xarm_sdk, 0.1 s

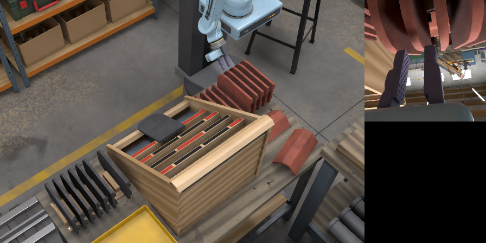R 338 -327 141, 71 0 -71, 1 100 0, 20. Base. Camera 1323 -1449 1723, -44 39 -81, 64 77 2
arm.set_servo_cartesian([337.5, -326.5, 141.5, 179.8, 45.1, 179.3])
arm.set_gripper_position(233)
base.move(0.0, 0.0, 0.0)

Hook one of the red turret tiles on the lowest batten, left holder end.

arm.set_servo_cartesian([341.2, -326.8, 138.5, 179.8, 45.2, 179.4])
base.move(0.0, -0.2, 0.0)
